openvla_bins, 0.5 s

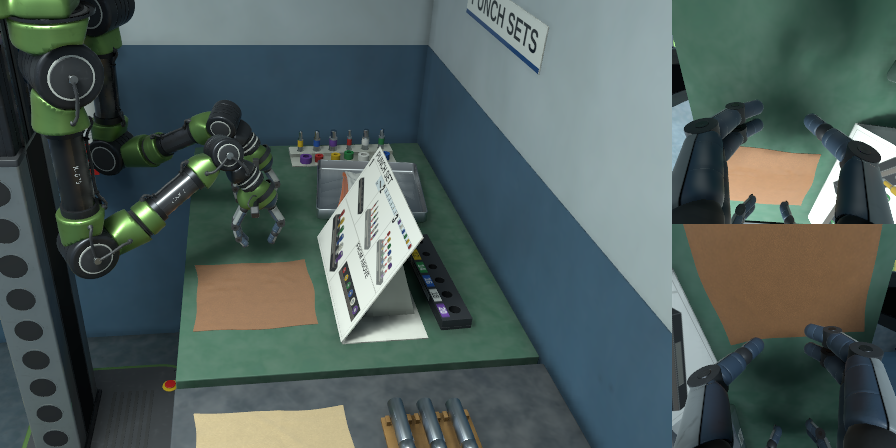R -184 33 1606, -4 85 52, -99 3 -13, 44, tips 0 -31 146, 12 31 147, -12 30 147. L -209 -65 1764, -4 85 52, 98 -7 19, 45, tips 0 31 146, 12 -31 147, -12 -31 147. Base. Camera 1798, 4 -85 -52

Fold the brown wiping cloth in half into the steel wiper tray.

128 128 127 128 128 128 90 128 128 128 128 128 128 128 128 128 128 128 127 128 128 128 90 128 128 128 128 128 128 128 128 128 118 37 131
